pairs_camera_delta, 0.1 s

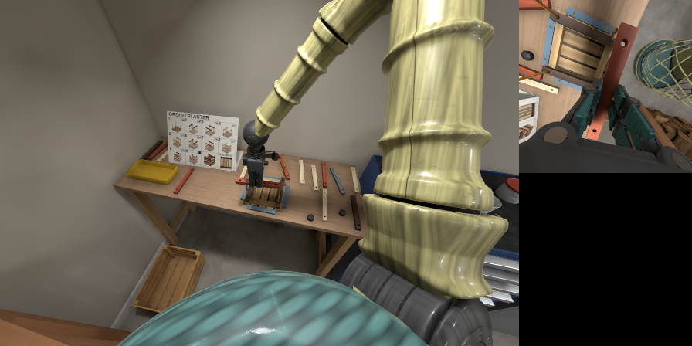R -13 32 776, 0 70 72, -14 71 -69, 21. Base. Head -27 46. Camera 781, 0 -69 -72

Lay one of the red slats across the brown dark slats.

position x=+15 y=+7 z=-3 rotation rx=+0.1 ry=+3.3 rz=+2.8 grip=-21
